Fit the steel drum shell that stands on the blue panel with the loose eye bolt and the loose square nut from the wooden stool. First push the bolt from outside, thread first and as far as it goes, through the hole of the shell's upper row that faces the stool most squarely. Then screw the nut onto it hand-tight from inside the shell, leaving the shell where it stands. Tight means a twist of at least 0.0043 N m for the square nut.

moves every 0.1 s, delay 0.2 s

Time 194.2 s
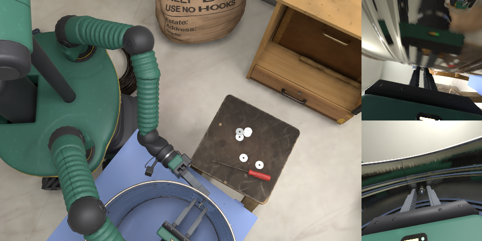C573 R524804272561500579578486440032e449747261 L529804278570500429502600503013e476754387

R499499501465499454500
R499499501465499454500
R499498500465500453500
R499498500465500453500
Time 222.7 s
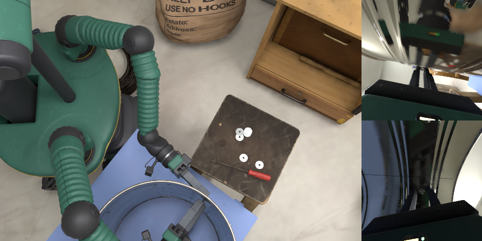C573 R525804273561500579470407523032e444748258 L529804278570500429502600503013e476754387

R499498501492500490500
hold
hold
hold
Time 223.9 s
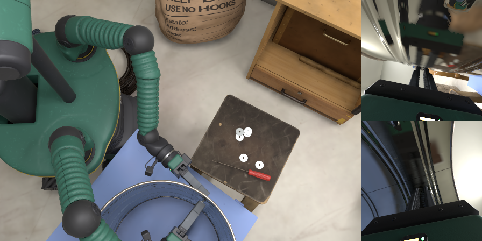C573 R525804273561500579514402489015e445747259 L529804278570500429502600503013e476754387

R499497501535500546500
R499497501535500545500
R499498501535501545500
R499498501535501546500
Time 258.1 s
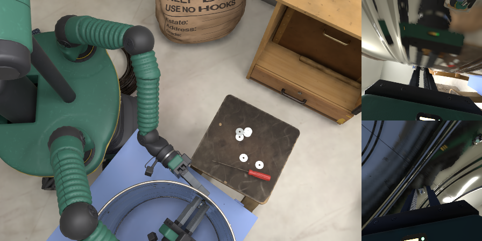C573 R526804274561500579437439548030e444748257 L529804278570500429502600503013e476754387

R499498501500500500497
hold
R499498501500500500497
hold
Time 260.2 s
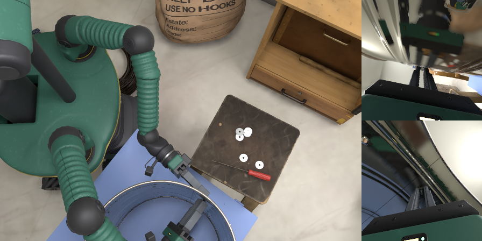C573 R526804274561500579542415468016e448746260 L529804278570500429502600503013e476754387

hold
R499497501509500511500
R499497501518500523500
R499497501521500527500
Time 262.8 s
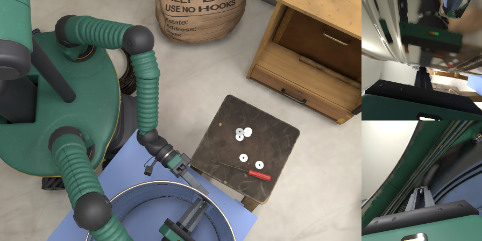C573 R526804274562500579562562451016e452746263 L528804278570501429502600503000e476754387

hold
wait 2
L500498501500500500526
hold
hold
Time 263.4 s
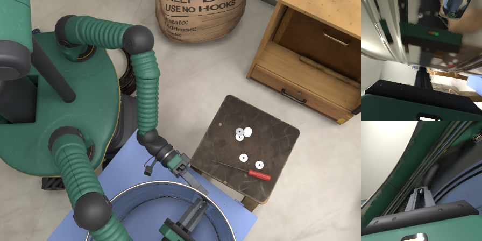C573 R526804274562500579562562451016e452746263 L528804278570501429502600503000e476754387

hold
hold
hold
R499498501492500489500 L500498500
R499498500484500479500 L501498499500500500497
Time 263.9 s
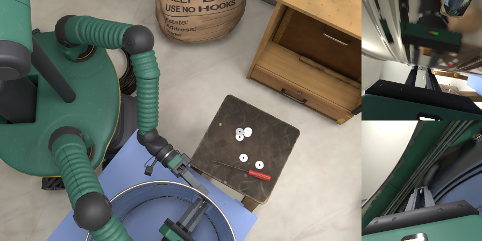C573 R526804274562500579562562451016e452746263 L529804278570501429502600503026e476754387

R500498500481500475500 L503498498
R500498500481500475500 L504497498
R499498501481500475500 L503497498
R499498501482500477500 L502497498
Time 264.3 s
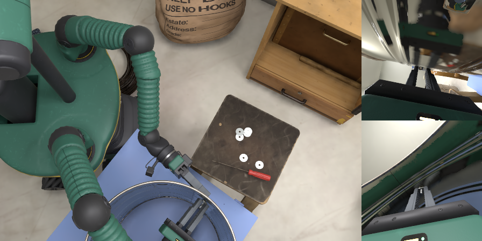C573 R526804274562500579575530441016e452746263 L530804277570501429501600503023e476754387

R499498501489500485500
hold
hold
hold
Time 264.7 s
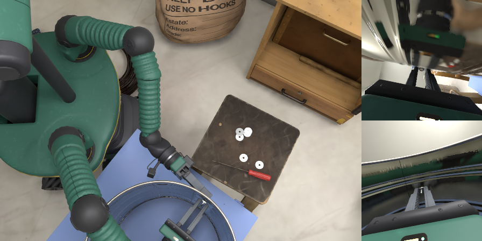C573 R526804274562500579579497438016e450746262 L531804276570501429502600503023e476755386

hold
L499498501500500499477
hold
L499498501
R499498501500500500509
hold
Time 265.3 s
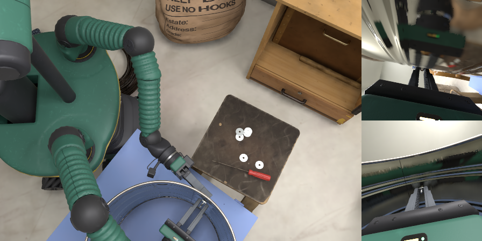C573 R526804274562500579579497438016e450746262 L531804276570501429502600503014e476755386

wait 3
R499498501509500511500
R499498501517500523500
R499497501521500528500
R499497501521500528509
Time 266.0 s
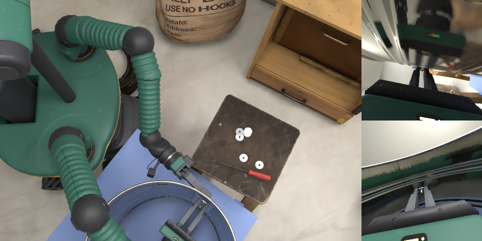C573 R526804274562500579578511439016e451746262 L531804276570501429502600504014e476755386

R499498502522500528509 L499498501499500500500
R499499502520500526509
R499499502513500517509
R499498502505500506509
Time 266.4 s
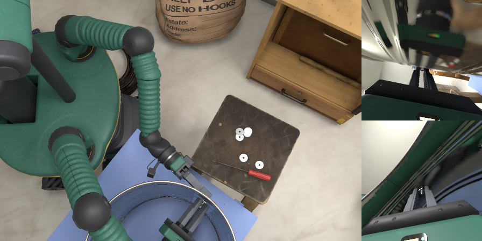C573 R526804274562500579564559450021e452746263 L531804276570501429502600504014e476754386

R499498501500500501509
hold
hold
hold
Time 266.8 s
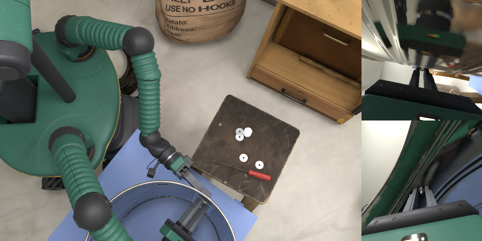C573 R526804274562501579557568455022e452746263 L531804276570501429502600503014e476755386

R499498501500500500512 L500497500500500500516
hold
L499498501
hold
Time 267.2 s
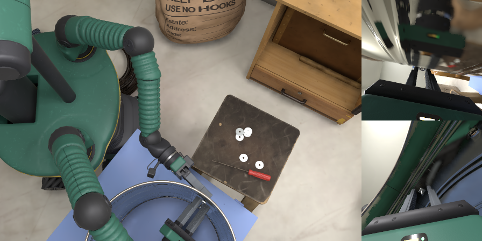C573 R526804274562501579557568455034e452746263 L531803276570501429502600504029e476754386

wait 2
R498498500 L500499502
R496498497 L501499505
R493498492 L503497513
R489496488499500501500 L505495522
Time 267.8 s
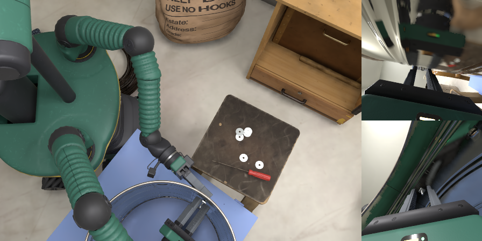C573 R526804274562501579557568455034e452746263 L531804277570501429502600504030e476754387

R487492485495500503500 L506493532
R486485484490500506500 L505488540e501484531
R486477485486500510500 L504486546
R487470486484500512500 L504485547
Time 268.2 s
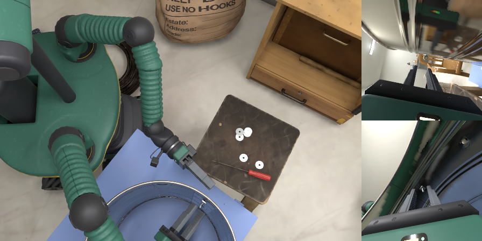C573 R522802268562506579555568451034e450745263 L534802287570501429502600504030e476751393

R489464488483500513500 L503486540
R490459489484500512500 L502490528
R491456491485500511500 L501494516
R492454492486500511500 L500497507
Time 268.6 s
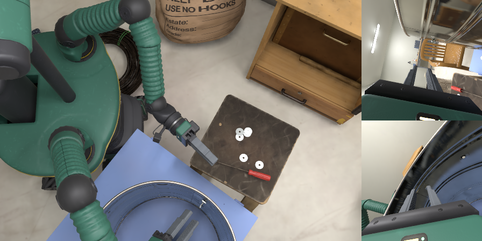C573 R517789262558535573543564436034e445732273 L535797305570501429502600504030e474742407

R492454492487500510500
R492456493487500509500
R493463494490499507500
R496473497493499505500
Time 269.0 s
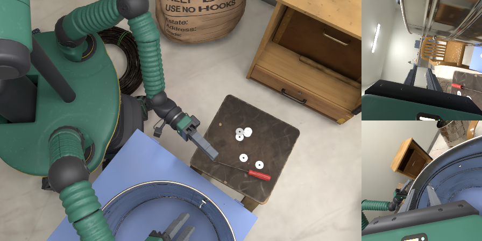C573 R513771258551558564533555423034e442724282 L536796307570501429502600503030e473740409

R498485498496500503500
hold
hold
hold
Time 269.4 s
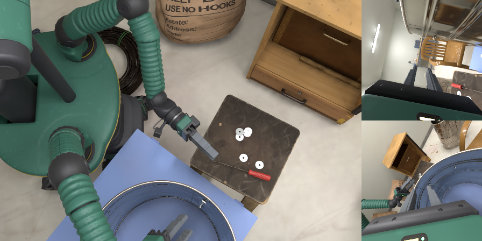C573 R512761256546568558529550418034e442724284 L536796307570501429502600504030e473740409

hold
hold
R498498501
hold
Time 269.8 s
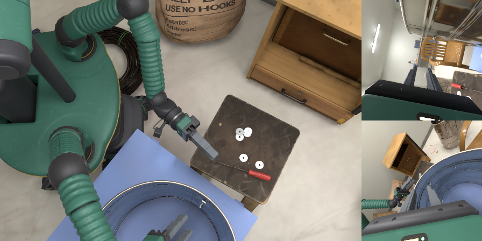C573 R512761256546567558529550419034e442724284 L536796307570501429502600504030e473740409

hold
hold
hold
hold
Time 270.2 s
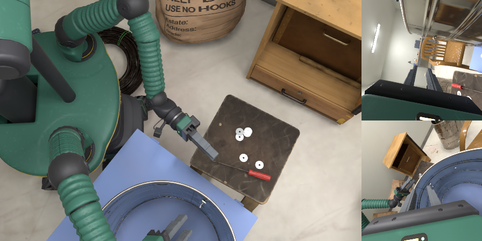C573 R512761256546567558530550419034e442724284 L536796307570501429502600504030e473740409

hold
hold
hold
hold
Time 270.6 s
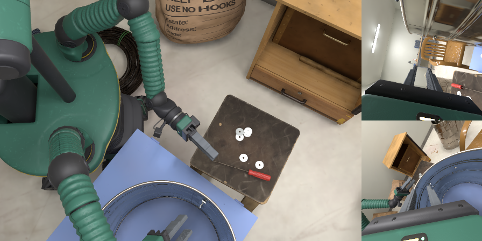C573 R512761256546567558530550419034e442724284 L536796307570501429502600504030e473740409

done
